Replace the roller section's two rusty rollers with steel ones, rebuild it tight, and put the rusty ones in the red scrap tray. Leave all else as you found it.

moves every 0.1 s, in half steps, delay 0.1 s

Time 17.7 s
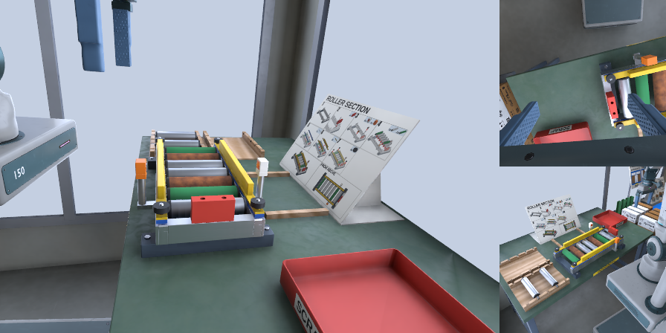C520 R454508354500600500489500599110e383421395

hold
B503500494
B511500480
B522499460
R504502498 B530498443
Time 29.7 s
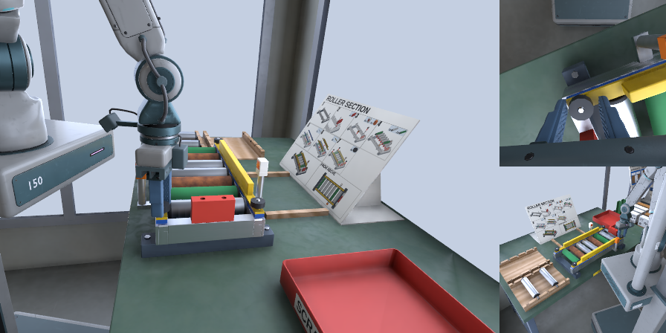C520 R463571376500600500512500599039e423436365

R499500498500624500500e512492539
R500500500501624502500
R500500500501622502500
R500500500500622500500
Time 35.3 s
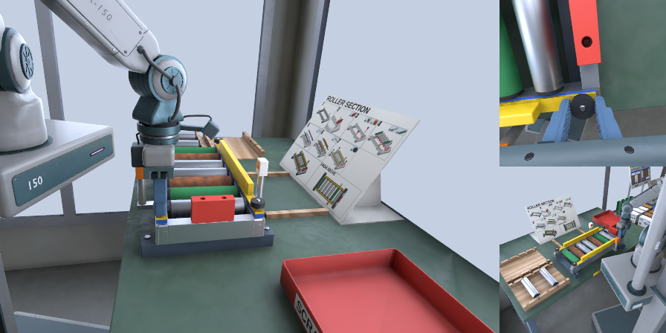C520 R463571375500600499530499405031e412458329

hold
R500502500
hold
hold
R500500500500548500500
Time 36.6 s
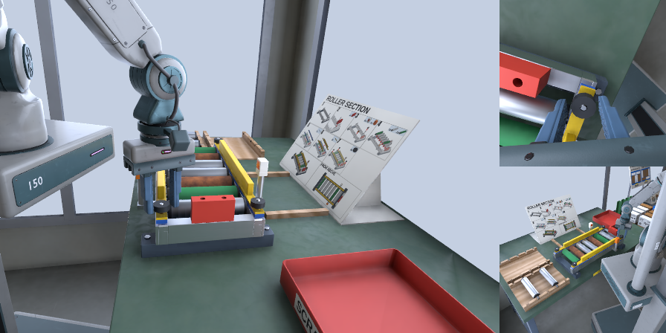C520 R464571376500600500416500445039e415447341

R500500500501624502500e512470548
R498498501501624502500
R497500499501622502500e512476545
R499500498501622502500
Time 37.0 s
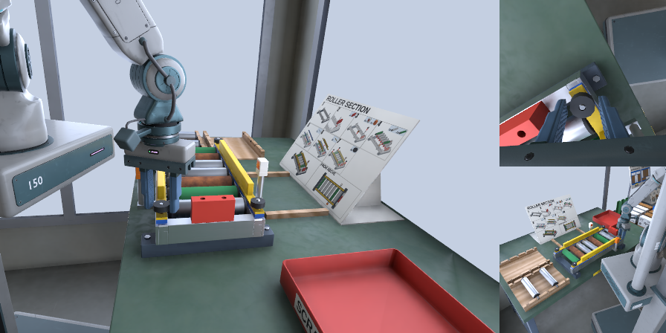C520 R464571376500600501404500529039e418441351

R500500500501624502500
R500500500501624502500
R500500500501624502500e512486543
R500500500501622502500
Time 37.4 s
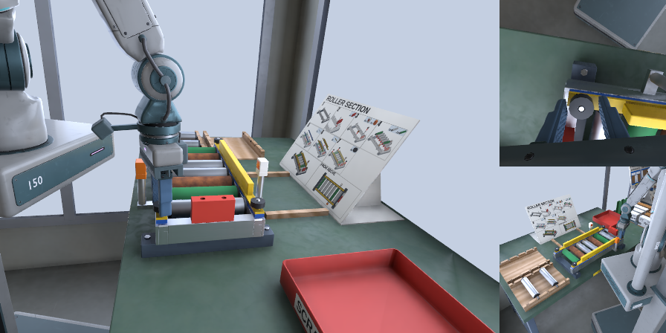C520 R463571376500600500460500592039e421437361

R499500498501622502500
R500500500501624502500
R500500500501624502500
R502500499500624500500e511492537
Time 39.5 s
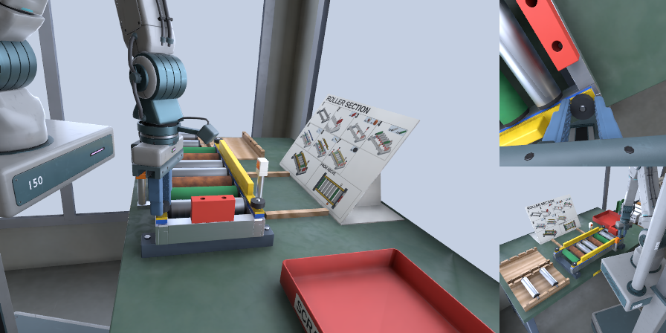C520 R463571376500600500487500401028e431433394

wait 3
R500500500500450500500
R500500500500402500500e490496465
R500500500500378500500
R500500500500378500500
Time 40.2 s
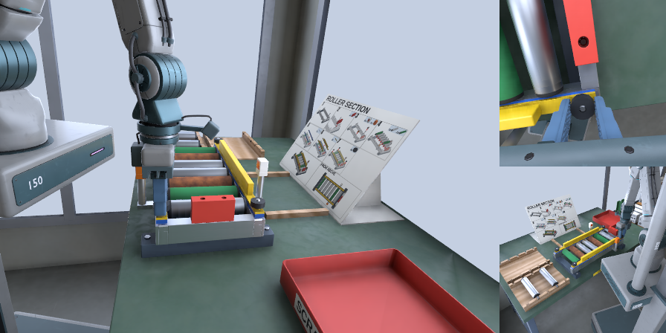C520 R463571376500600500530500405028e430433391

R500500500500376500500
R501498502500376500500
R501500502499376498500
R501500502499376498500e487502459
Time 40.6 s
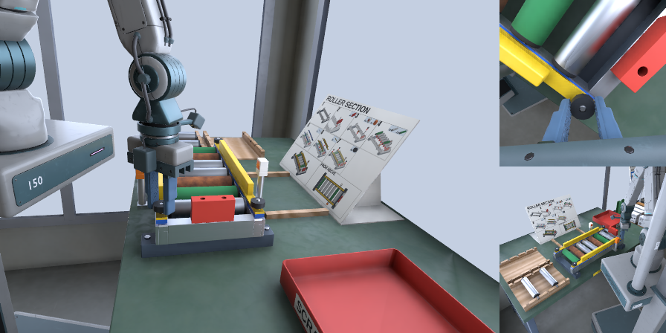C520 R463571376500600500592500461028e428432384

R499498503499376498500
R500498504500376500500
R500498504500376500500
R500498504500378500500
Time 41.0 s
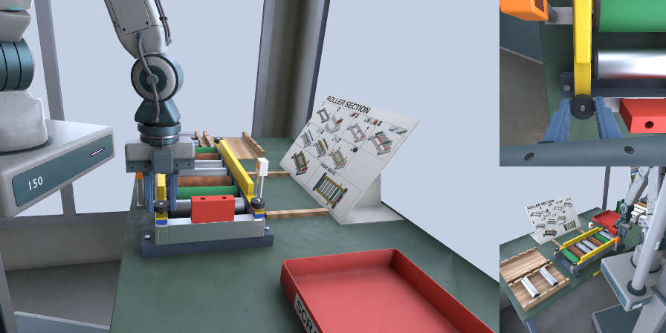C520 R464571376500600500589500545028e425433376

R500498504500378500500
R500498504500376500500e487510453
R498498505500376500500
R498498505501376497500
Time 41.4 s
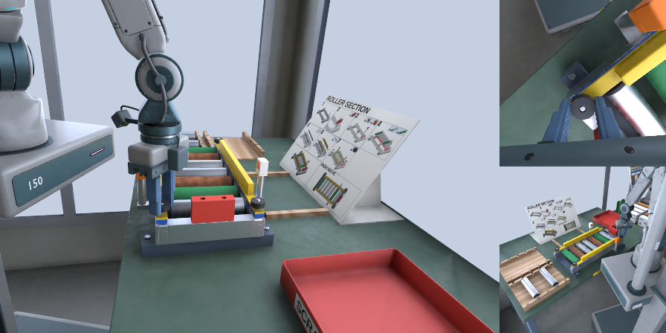C520 R464571375500600500524500597028e423435368

R498498505501376497500
R497498504500376500500
R497498504500378500500e486520447
R499498503499378498500
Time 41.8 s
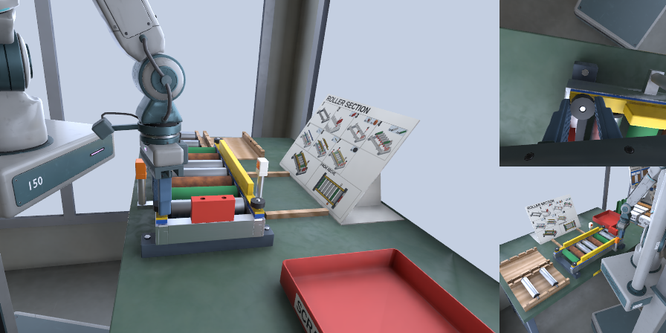C520 R464571376500600500441500581028e420437359

R499498503499376498500
R499498503499376498500e484526448
R499498503499376498500
R500498504501376497500
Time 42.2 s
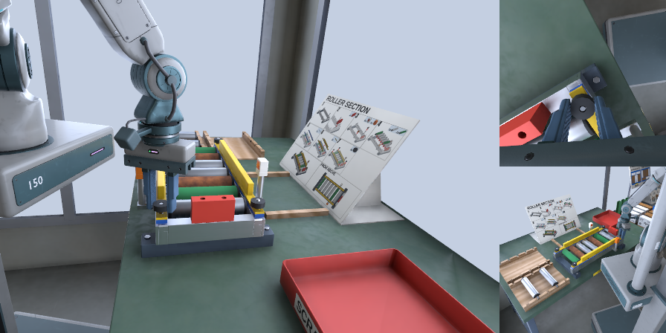C520 R464571375500600499400500508028e418442349

R500498504501376497500
R500498504501378497500e484536452
R500498504501376497500
R500498504501376497500
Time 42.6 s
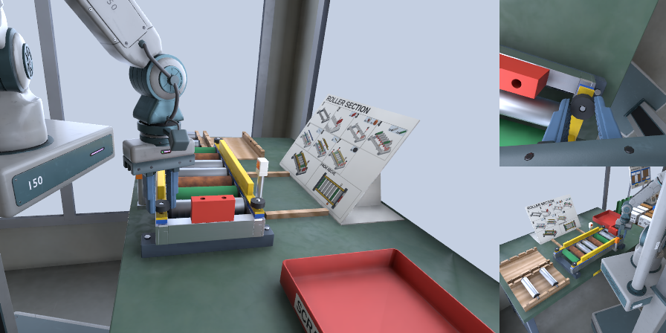C520 R463571375500600499429500429028e415448340

R500498504499376498500e487536459
R500498504500378500500
R500498504502390499500
R500498504502410499514
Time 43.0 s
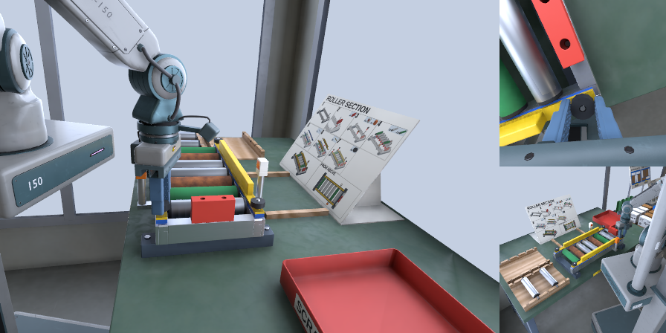C520 R463571375500600499507499400028e412456331

R500498504502446499511
R500498504500478500500
hold
hold
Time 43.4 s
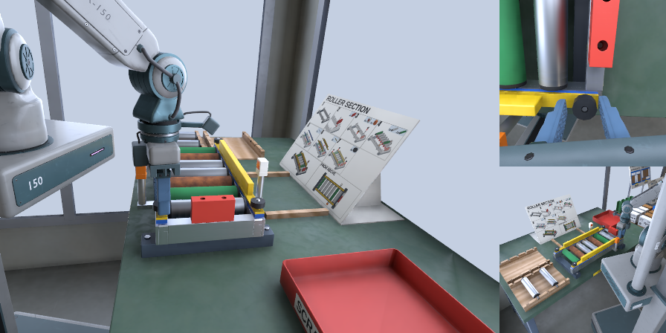C520 R464570376500600500539500408039e412459329

hold
R499500498503548501500e501492506
R500500500503596501500
R500500500501622502500e508466531
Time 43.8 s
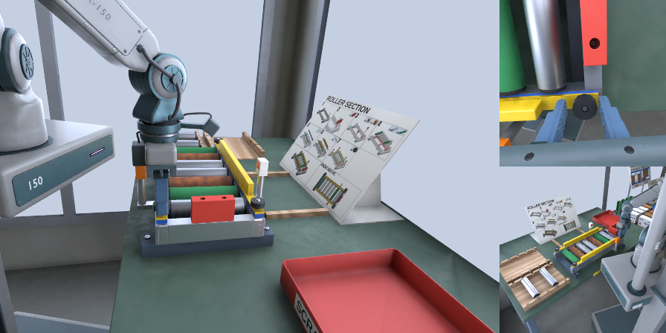C520 R464570376500600500520500402039e412458329

R499500503501624502500
R500500500501624502500e509466538
R499498498501624502500
R500500500501624502500e511468541
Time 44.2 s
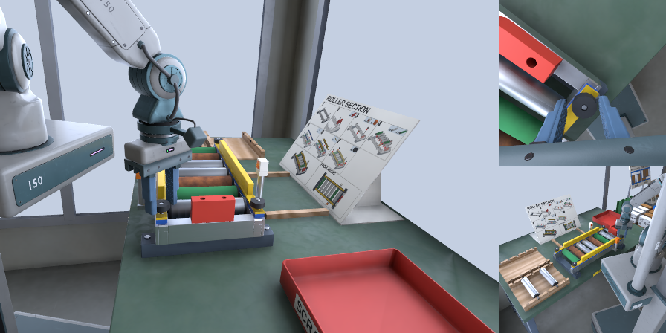C520 R463570376500600500438500421039e414451336

R500500500501624502500
R500500500501624502500
R500498500501624502500e513470547
R500500500501624502500
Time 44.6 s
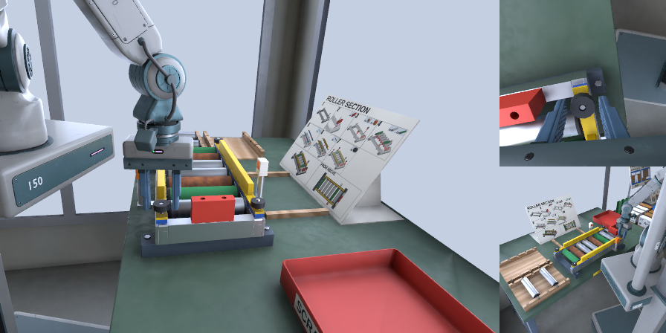C520 R463570376500600500401500486039e416444345

R499500498501624502500
R500500500501622502500
R500500500501622502500e512480545
R500500500501624502500
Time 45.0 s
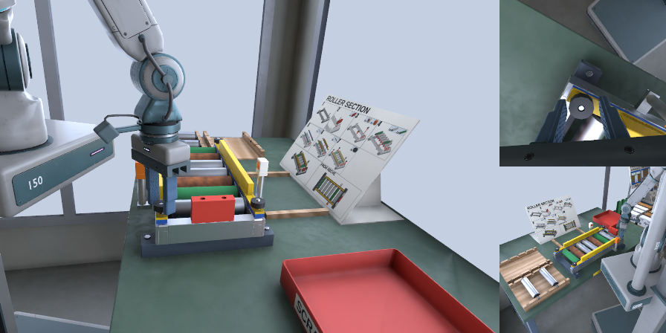C520 R463570376501600500432500574039e419439355

R500500500501624502500
R500500500501624502500
R500500500501622502500e512488539
R501500497501622502500
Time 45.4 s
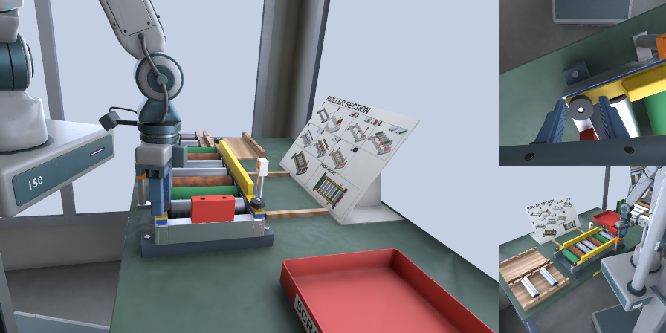C520 R463570376500600500513500599039e422435365

R499500498501624502500
R500500500500624500500
R500498500500624500500
R500500500500622500500e509496533
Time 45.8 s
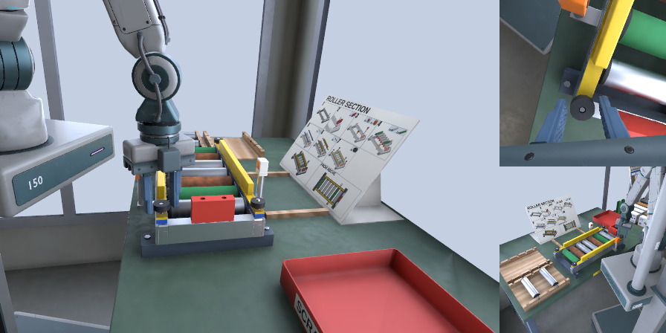C520 R463570376500600500584500554039e424433373

R499500498501622502500
R499500498501622502500
R500500500500624500500
R500500500500624500500
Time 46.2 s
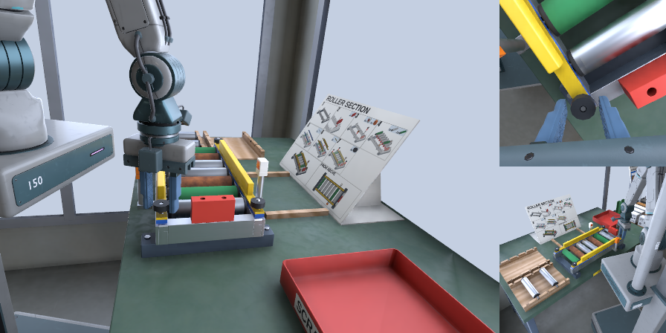C520 R463570376500600500596500472039e426433380

R500500500500622500500
R499500498500622500500
R500500500500620500500e508500531
R500500500500608500500
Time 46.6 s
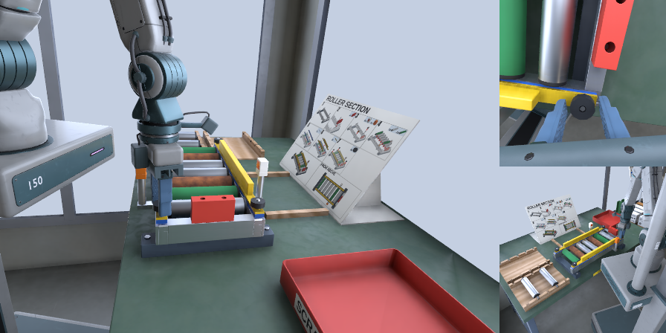C520 R463570376500600500540500409039e429432388

R499500498500590500483
R499500498500556500500
hold
R499500498500504500500
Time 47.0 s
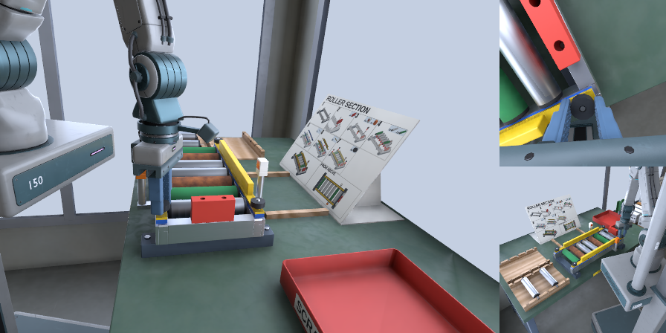C520 R464570376500600500490500401028e430433393

hold
R499500498500500500493
R499500498500498500504
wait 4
R499500498500452500500
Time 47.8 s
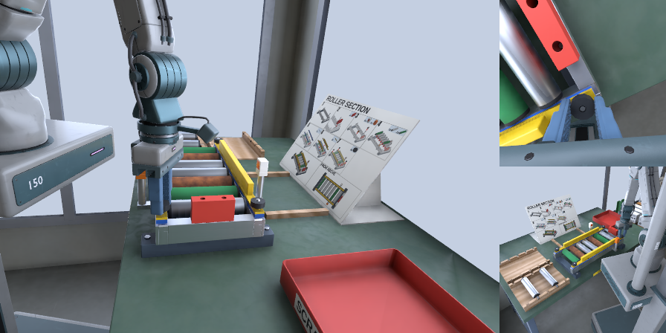C520 R464570376500600500488500401028e430433393

R500500500498404501500
R500500500500376500500
R500500500500374500500
R500500500500376500500
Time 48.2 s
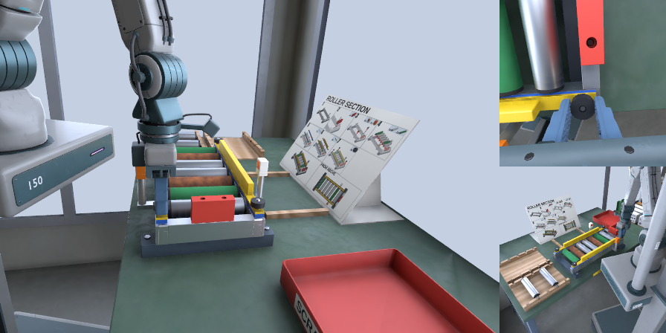C520 R463570376500600500539500408028e429432389

R500500500500376500500
R501500502499376498500
R501500502499376498500
R499500503500378500500
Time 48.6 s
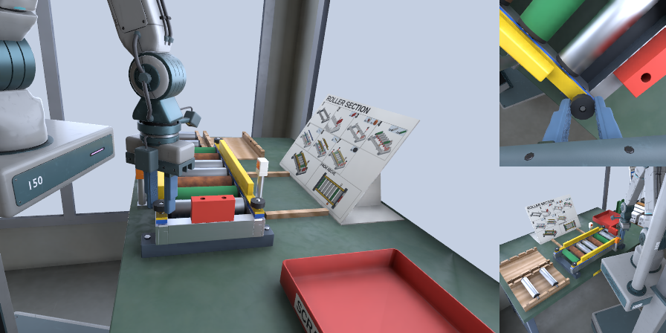C520 R464570376500600500592500461028e427432382

R499500503500378500500e488504457
R500500500500376500500
R500498500499376498504
R501498502499376498500
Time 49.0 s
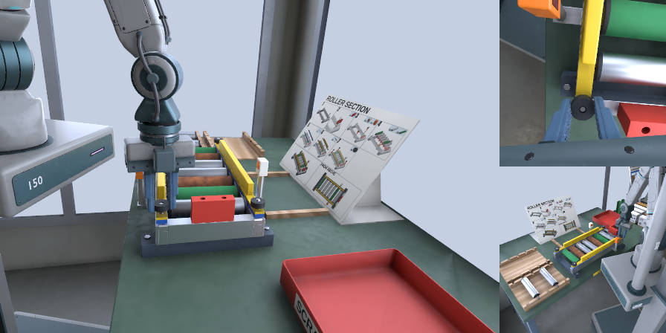C520 R463570376500600500584500554027e425433375

R501498502499378498500
R501498502499376498500e487512453
R501498502499376498500
R502498504499376498500
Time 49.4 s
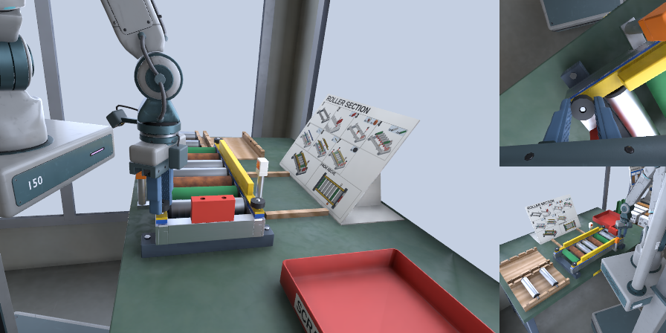C520 R463570376500600500513500599027e422435366

R502498504499378498500
R500498504501378497500
R500498504501376497500
R500498504499376498500e484524448
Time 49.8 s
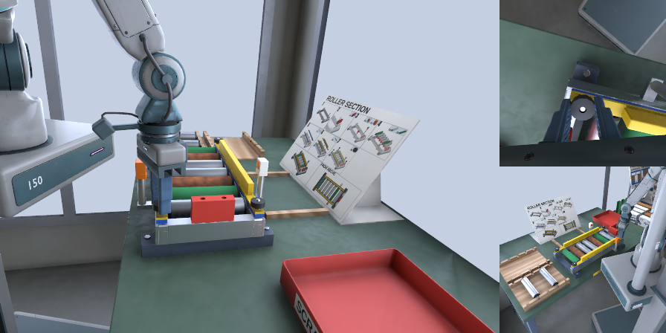C520 R463570375500600500433500575027e420438357

R500498504499376498500
R500498504501376497500
R500498504501376497500
R500496504501376497500
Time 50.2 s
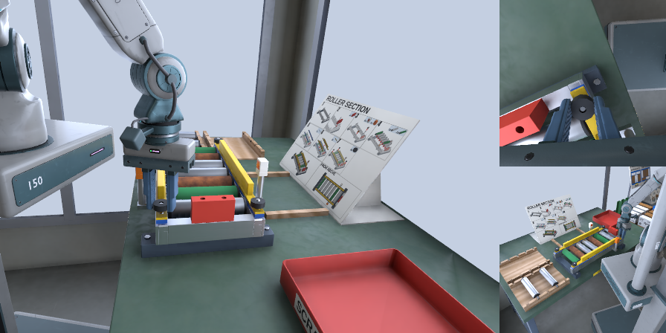C520 R464570375500600500400500497027e417443347

R500494504501376497500e482532453
R498494505501376497500
R498492505501380497500
R500494504501392497500e485532463
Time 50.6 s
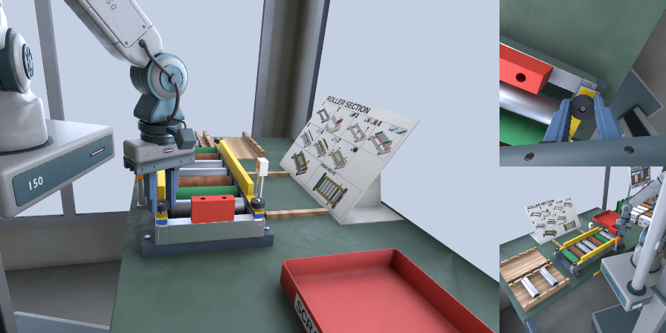C520 R464570375500600500438500422027e414450338

R500496504500410500500
R499498503500444500500
hold
hold
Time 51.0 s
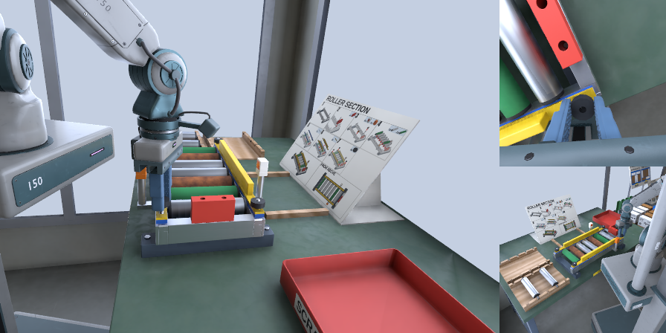C520 R464569375500600499495500400027e412454332

hold
R499480503
R500460500500504500500
R504442489500526500500
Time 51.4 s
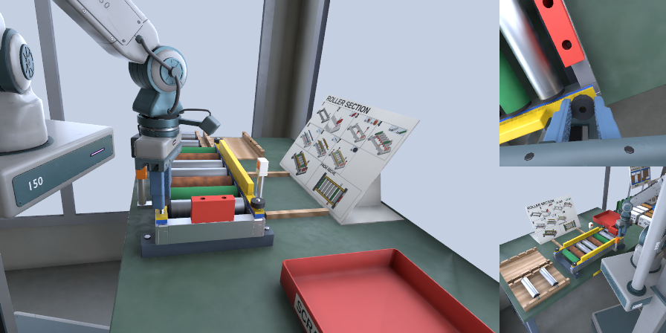C520 R464567376500600500497500400027e411454332

R507438472501554502500e456464514
R514452456503580501500
R517474443503596501500
R519496438501604502500
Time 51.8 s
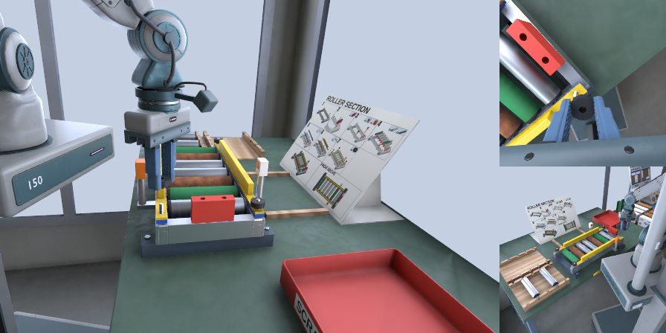C520 R465556370500600500457501410027e403447336

R522510439498606501500
R519524442498606501500e520494515
R517534448500604500500
R513546456501604502500
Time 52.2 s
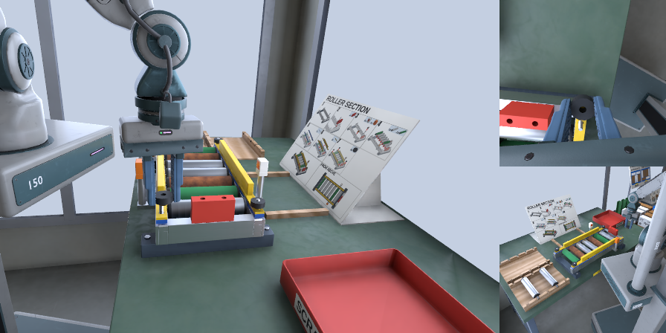C520 R469559358500600500407500463027e404443340

R510554464501604502500
R509560476500606500500
R508562479500606500500e550516512
R504562485500606500500e553518513
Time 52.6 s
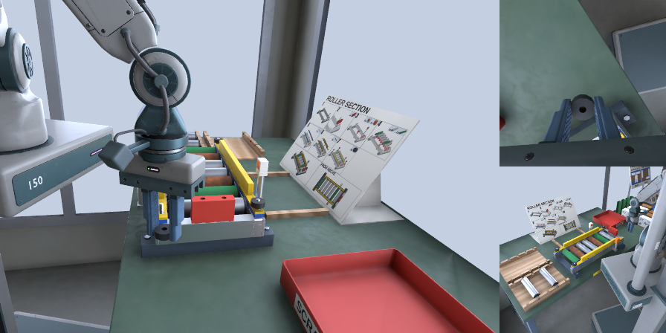C520 R471568351500600500404500526027e412445341

R501564488501604502500
R501566493500594500500
R503568496500578500500
R501556497500550500500
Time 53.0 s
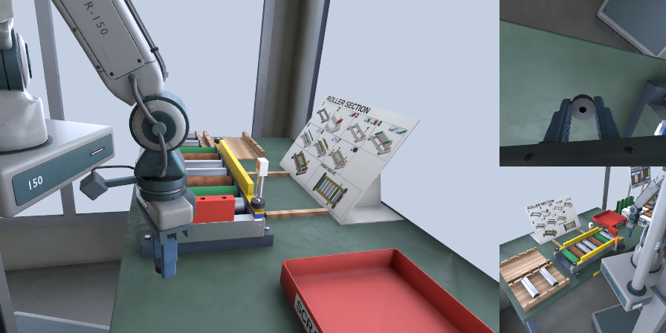C520 R472583349500600500450500587027e424450344

R500540500500524500500
R500526500
R500520500
R500512500
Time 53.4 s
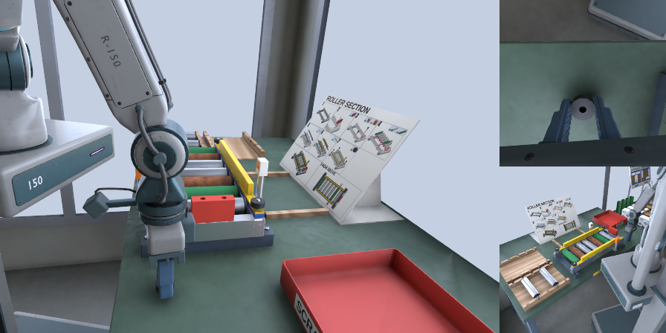C520 R472591349500600500465500594027e432454346

hold
hold
R500500500
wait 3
R500500500500500500519
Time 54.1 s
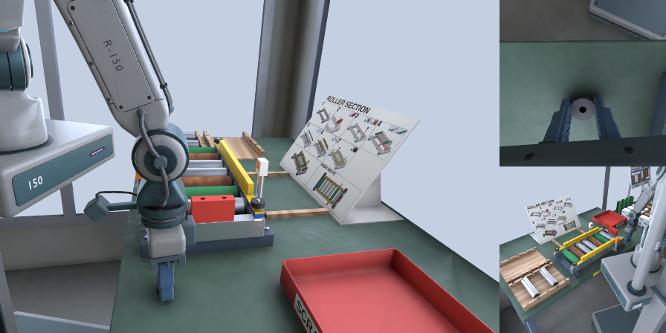C520 R472592348501600500465500594027e432455346

hold
hold
hold
R500492500
R500474500
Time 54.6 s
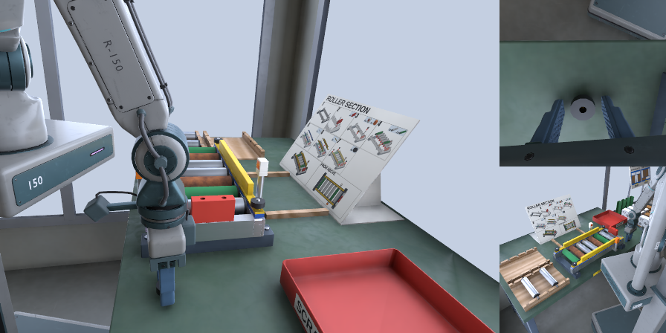C520 R472592348501600500465500594046e432455346

R501452502500510500500
R504430505500536500500
R510420511501564502500
R516424519501588502500
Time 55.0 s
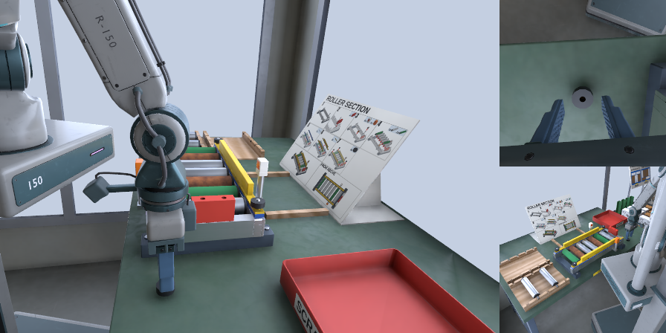C520 R473583349501600500475500597046e428449348

R523438525501600502500
R528448531501606502500
R532454536500606500500e507474557
R537460540500606500500e511480557
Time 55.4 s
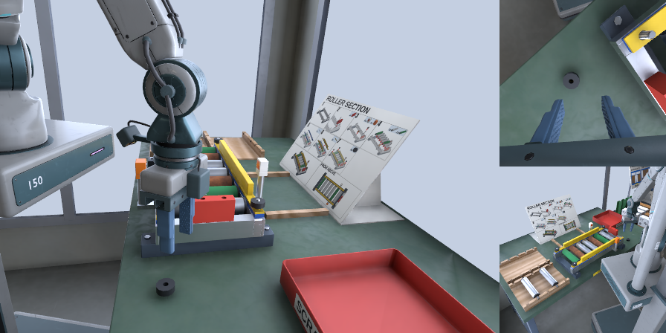C520 R477570354500600500540500592046e426440360

R538466542502604499500
R540472547502604499500
R540478547500606500500
R543482548501606502500
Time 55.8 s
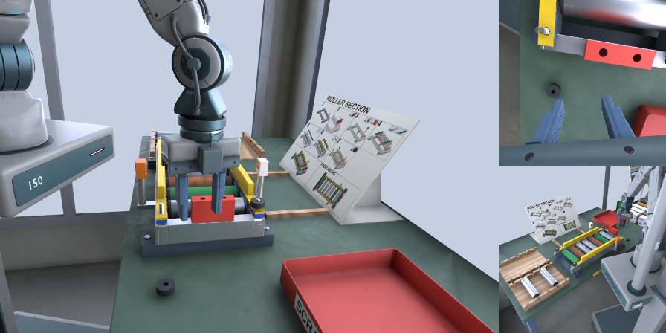C520 R484563362500600500591500541046e429437372

R546486549500606500500
R546490549500606500500
R542492551500606500500e526508550
R544494550502606499500e525510548
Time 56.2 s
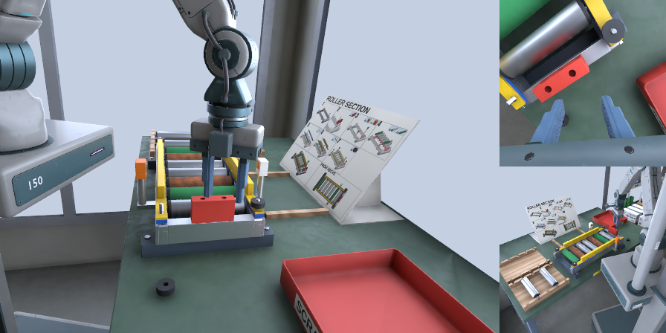C520 R493560372500600500595500468046e435437385

R543496548502606499500e526514554
R546498549500606500500e528518560
R543506548500600500500e528522555
R538526542500586500500
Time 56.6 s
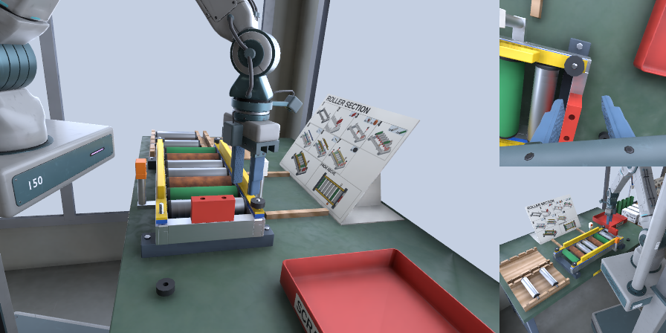C520 R501559381500600500556500417046e440440395

R527542534500564500500e538536546
R516552519500536500500e535534541
R505548506499514498500e527530529
R501538497e519522517
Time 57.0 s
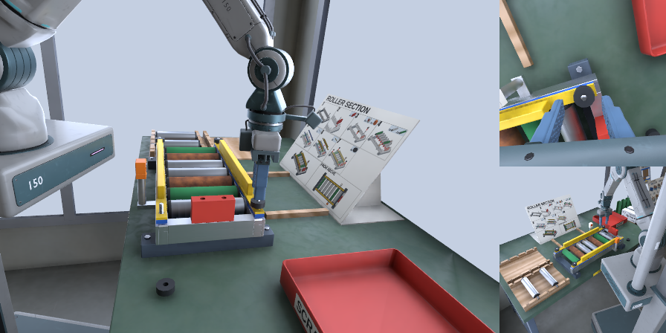C520 R508566389499600500504500400046e447446405

R499524498e511514510
R500510500
hold
R500500500
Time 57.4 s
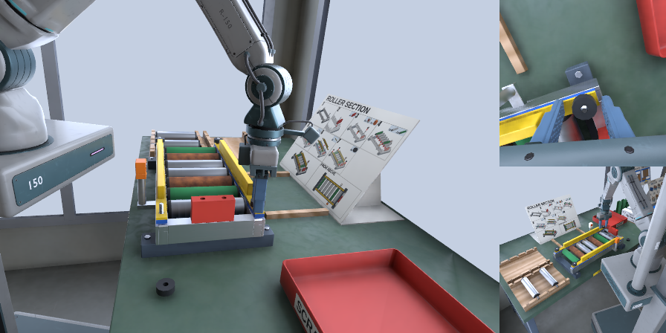C520 R508571389500600500502500400046e450450407

hold
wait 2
R499498498500500500460
R499498498500500500460
R499500498500500500460
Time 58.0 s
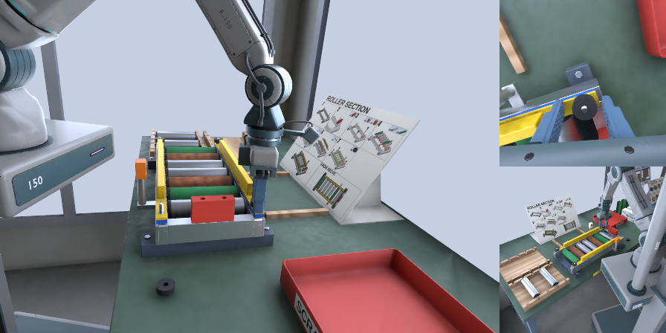C520 R508571389500600500502500400041e450450407

hold
R499500503500496500500
R499500503500462500500
R499500503500416500500
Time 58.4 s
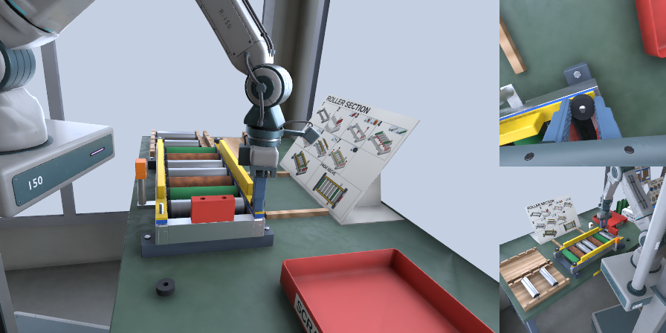C520 R508571389500600500503500400028e450450407

R499500503500384500500
R499500503500374500500
R499500503500374500500
R499500503500374500500
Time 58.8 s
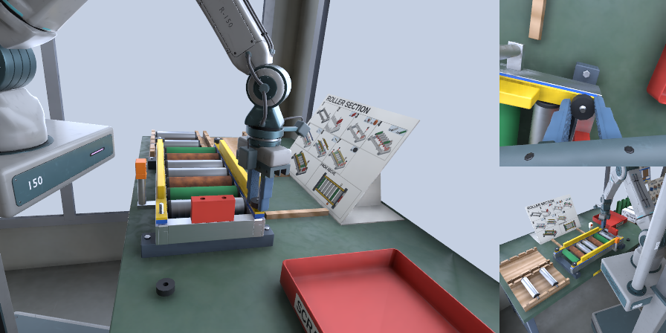C520 R508571388500600500566500425028e450449400

R499500503500374500500e496498449
R500500504500374500500
R500500504500374500500
R498500505500374500500
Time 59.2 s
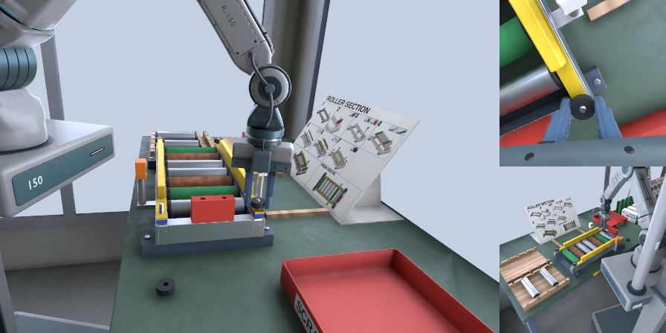C520 R508571388500600500600500490028e449448391

R498498505500374500500
R498498505500374500500
R500498504502374499500e496512444
R500498504500374500500
